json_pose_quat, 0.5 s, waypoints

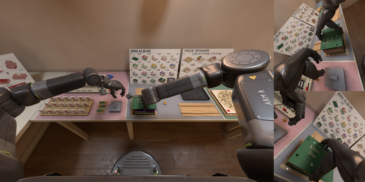R 443 -47 84, 0 0 -100, 100 0 0, 96, tips 16 -17 120, 21 114 120, 4 114 120, -12 113 118, -29 107 100. L 468 124 115, -1 0 -100, -51 86 0, 27, tips 15 -25 125, 24 -68 125, 6 -68 126, -10 -40 66, -21 -39 59. Base. Head 0 47. Camera 87 1 598, 66 0 -75, 0 -100 0
{"right": {"position": [0.443, -0.047, 0.084], "rotation": [0.001, 0.706, 0.709, -0.002], "gripper": 0.096, "thumb": [0.016, -0.017, 0.120], "index": [0.021, 0.114, 0.120], "middle": [0.004, 0.114, 0.120], "ring": [-0.012, 0.113, 0.118], "little": [-0.029, 0.107, 0.100]}, "left": {"position": [0.468, 0.124, 0.115], "rotation": [0.004, 0.262, -0.965, -0.001], "gripper": 0.027, "thumb": [0.015, -0.025, 0.125], "index": [0.024, -0.068, 0.125], "middle": [0.006, -0.068, 0.126], "ring": [-0.010, -0.040, 0.066], "little": [-0.021, -0.039, 0.059]}, "base": [0.000, 0.000, 0.000], "head": [0.002, 0.820]}

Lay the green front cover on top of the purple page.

{"right": {"position": [0.442, -0.046, 0.077], "rotation": [-0.008, 0.699, 0.714, 0.017], "thumb": [0.015, -0.005, 0.123], "index": [0.021, 0.106, 0.123], "middle": [0.004, 0.110, 0.121], "ring": [-0.012, 0.108, 0.120]}, "left": {"position": [0.468, 0.123, 0.115], "gripper": 0.028, "ring": [-0.010, -0.041, 0.066]}}
